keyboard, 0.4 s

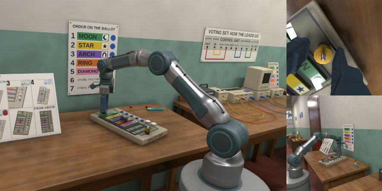R -173 488 1341, 1 100 9, 2 -9 100, 39. Base. Camera 551, 3 28 96, 100 -10 0

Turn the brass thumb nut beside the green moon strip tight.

> a12 s5 q44
